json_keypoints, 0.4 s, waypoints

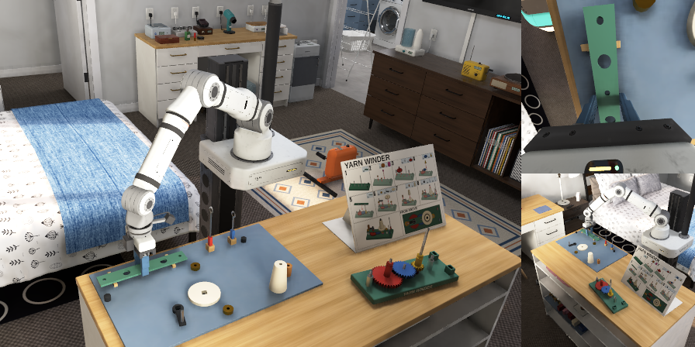R 360 -565 889, 0 0 -100, 100 -1 0, 40. Base. Camera 1436 -959 1811, -71 52 -47, 56 83 8
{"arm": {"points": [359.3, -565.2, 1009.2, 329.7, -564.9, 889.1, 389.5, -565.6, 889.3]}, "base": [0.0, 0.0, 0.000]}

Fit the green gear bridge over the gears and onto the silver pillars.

{"arm": {"points": [359.3, -565.3, 1021.0, 349.7, -565.2, 901.0, 369.7, -565.4, 901.0]}, "base": [-0.1, 0.0, 0.000]}
